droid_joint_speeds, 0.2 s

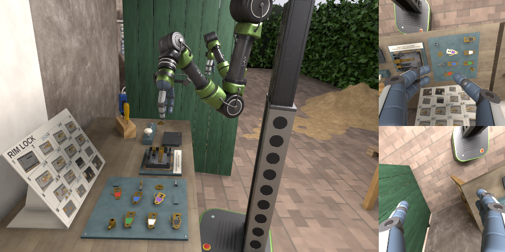R joints 41 2 136 -35 -110 -143, 304 -494 326, 0 0 -100, 14 99 1, 126, tips 0 -75 146, 12 74 147, -12 74 147. L joints 36 1 137 -35 -110 -143, 325 463 329, 0 0 -100, -5 100 0, 43, tips 0 31 145, 12 -29 146, -12 -30 146. Torso joints 813. Base. Camera 68 1269 616, 19 -91 -37, -97 -22 6

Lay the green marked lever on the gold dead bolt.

[0.01, 0.00, 0.01, 0.01, 0.00, 0.00, 0.00, 0.000, 0.000, 0.000, 0.000, 0.000, 0.000, 0.000, 0.000, 0.000, 0.01, 0.00, 0.01, 0.00, 0.00, 0.00, 0.66, 0.000, 0.000, 0.000, 0.000, 0.000, 0.000, 0.000, 0.000, 0.000, 0.000, -0.015, 0.086, 0.36]
